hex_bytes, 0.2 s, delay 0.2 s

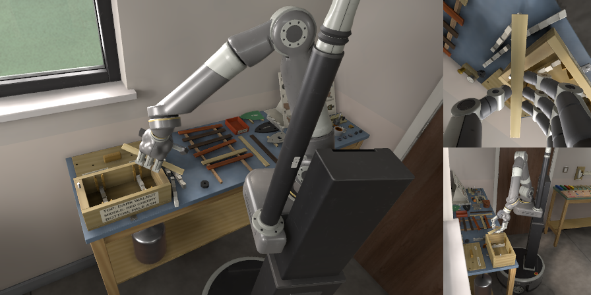R -175 701 760, -22 91 36, -29 29 -91, 18, tips 0 -22 175, 30 19 178, 0 19 178, -30 20 178. Base. Camera 866, 7 63 77, 99 -11 0

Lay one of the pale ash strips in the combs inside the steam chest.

6FF8707EA8507C663AFB5800800800800800800800800800800800800800800800
